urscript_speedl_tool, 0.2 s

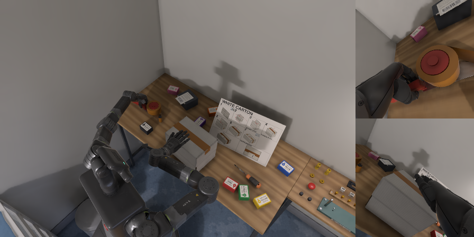R -54 1258 789, 24 92 31, 56 -40 73, 30, tips 55 104 75, 27 144 97, 4 153 102, -18 144 98, -40 124 84. L -305 1444 1279, 0 100 0, -49 0 -87, 20, tips 7 -27 124, 22 -61 125, 5 -63 125, -12 -64 121, -28 -66 109. Base. Camera 2273, -3 78 62, 100 3 0

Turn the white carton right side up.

speedl(in_tool([0.000, 0.000, 0.000, 0.00, 0.00, 0.00]), a=5) # right
rq_move(177) # right
set_thumb([0.000, 0.000, 0.000]) # right
set_index([0.000, 0.000, 0.000]) # right
set_middle([0.000, 0.000, 0.000]) # right
set_ring([0.000, 0.000, 0.000]) # right
set_little([0.000, 0.000, 0.000]) # right
speedl(in_tool([0.000, -0.001, 0.002, 0.00, 0.00, 0.00]), a=5) # left
rq_move(192) # left
set_thumb([0.003, 0.012, 0.001]) # left
set_index([0.000, -0.011, 0.000]) # left
set_middle([0.000, -0.005, 0.000]) # left
set_ring([-0.001, -0.016, 0.000]) # left
set_little([0.001, -0.018, 0.000]) # left
set_base([0.000, 0.000, 0.00])
